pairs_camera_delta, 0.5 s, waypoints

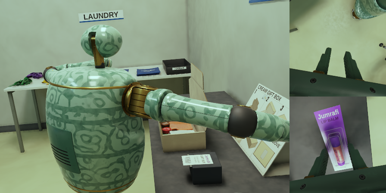R 558 331 927, 7 96 27, -3 27 -96, 44. L -207 20 1599, 9 96 27, -70 25 -67, 30. Base. Camera 638, -8 -96 -27

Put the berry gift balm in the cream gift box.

R: position x=+0 y=+5 z=+1 rotation rx=+0.3 ry=-0.2 rz=+0.3 grip=-3 | L: position x=+0 y=+0 z=+0 | base forward=+0 left=+0 turn_left=+0.0
